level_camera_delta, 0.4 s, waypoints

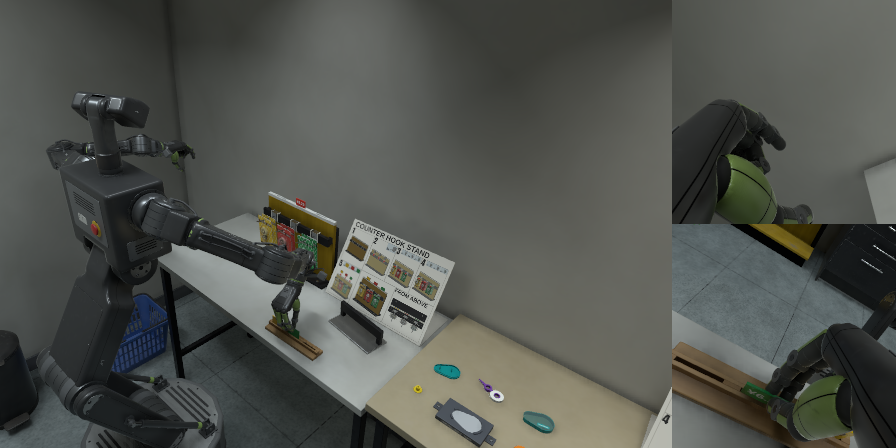R -92 1016 1167, 16 98 -13, -65 0 -76, 0, tips 15 39 123, 23 52 125, 6 53 125, -10 40 63, -21 40 57. L -568 706 1777, 27 86 43, -45 50 -73, 38, tips 15 -10 124, 15 -83 126, 6 -44 74, -10 -41 66, -21 -39 59. Base. Camera 1829, 2 47 88, 100 -5 0

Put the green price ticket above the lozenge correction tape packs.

R500497500500500500500t502515494i498491497m499493496r500500496l500500497 L500500500500500500499t500500500i500500500m500500500r500500500l501500499
